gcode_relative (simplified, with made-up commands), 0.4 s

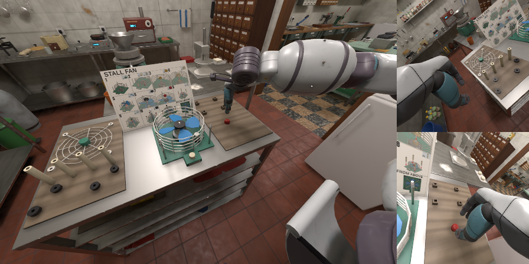R 611 -465 129, 0 0 -100, 75 -66 0, 43, tips 22 25 153, 30 88 155, 6 88 154. L 620 438 284, 1 -1 -100, -93 38 -1, 18, tips 21 -31 153, 23 -84 155, 9 -54 93. Base. Head -33 45. Camera 226 -45 496, 60 -39 -70, -54 -84 0

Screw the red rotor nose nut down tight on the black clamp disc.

T1 G91 G1 X-5.2 Y-28.2 Z-35.5 A0.1 B0.1 C2.1 S39.0
T1 M100 (thumb) 0.0 4.1 -0.4
T1 M100 (index) 0.0 -2.4 -0.5
T2 G91 G1 X0.0 Y0.0 Z0.0 A0.0 B0.0 C0.0 S17.9
